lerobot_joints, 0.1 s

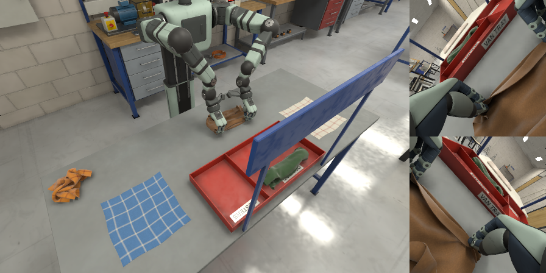R joints 103 2 31 102 34 32 9, 489 -86 18, -4 3 -100, 100 -6 -4, 0, tips 11 37 103, 17 36 103, 3 42 106, -11 38 102. L joints 89 21 54 99 42 39 -18, 497 86 16, -5 -4 -100, -100 1 5, 0, tips 13 -33 106, 19 -41 105, 4 -42 107, -11 -38 102. Torso joints 837. Base. Camera 1082 -582 770, -58 39 -72, 57 82 -1
{"right_j1.pos": 102.9, "right_j2.pos": 2.3, "right_j3.pos": 30.9, "right_j4.pos": 102.3, "right_j5.pos": 33.8, "right_j6.pos": 32.4, "right_j7.pos": 8.7, "right_grip.pos": 0, "right_thumb_x.pos": 11.4, "right_thumb_y.pos": 37.1, "right_thumb_z.pos": 103.5, "right_index_x.pos": 17.4, "right_index_y.pos": 35.9, "right_index_z.pos": 103.2, "right_middle_x.pos": 3.4, "right_middle_y.pos": 42.2, "right_middle_z.pos": 106.0, "right_ring_x.pos": -10.7, "right_ring_y.pos": 38.2, "right_ring_z.pos": 102.0, "left_j1.pos": 89.3, "left_j2.pos": 20.8, "left_j3.pos": 54.4, "left_j4.pos": 99.4, "left_j5.pos": 42.4, "left_j6.pos": 38.7, "left_j7.pos": -18.1, "left_grip.pos": 0, "left_thumb_x.pos": 13.2, "left_thumb_y.pos": -32.6, "left_thumb_z.pos": 105.5, "left_index_x.pos": 18.6, "left_index_y.pos": -41.4, "left_index_z.pos": 105.3, "left_middle_x.pos": 4.4, "left_middle_y.pos": -41.6, "left_middle_z.pos": 106.7, "left_ring_x.pos": -10.8, "left_ring_y.pos": -38.1, "left_ring_z.pos": 101.7, "t1.pos": 836.8, "forward.pos": 0.0, "left.pos": 0.0, "turn_left.pos": 0.0}

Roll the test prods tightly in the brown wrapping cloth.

{"right_j1.pos": 104.0, "right_j2.pos": 2.5, "right_j3.pos": 31.2, "right_j4.pos": 103.5, "right_j5.pos": 34.4, "right_j6.pos": 32.3, "right_j7.pos": 9.3, "right_grip.pos": 0, "right_thumb_x.pos": 16.7, "right_thumb_y.pos": 62.0, "right_thumb_z.pos": 89.9, "right_index_x.pos": 15.4, "right_index_y.pos": 22.6, "right_index_z.pos": 96.1, "right_middle_x.pos": 4.3, "right_middle_y.pos": 31.0, "right_middle_z.pos": 99.8, "right_ring_x.pos": -10.7, "right_ring_y.pos": 38.9, "right_ring_z.pos": 102.0, "left_j1.pos": 90.0, "left_j2.pos": 21.0, "left_j3.pos": 54.7, "left_j4.pos": 100.4, "left_j5.pos": 43.4, "left_j6.pos": 38.7, "left_j7.pos": -17.2, "left_grip.pos": 0, "left_thumb_x.pos": 16.9, "left_thumb_y.pos": -64.6, "left_thumb_z.pos": 88.9, "left_index_x.pos": 15.2, "left_index_y.pos": -24.1, "left_index_z.pos": 96.5, "left_middle_x.pos": 4.1, "left_middle_y.pos": -30.0, "left_middle_z.pos": 99.7, "left_ring_x.pos": -10.7, "left_ring_y.pos": -38.5, "left_ring_z.pos": 102.1, "t1.pos": 836.7, "forward.pos": 0.2, "left.pos": 0.0, "turn_left.pos": 0.0}
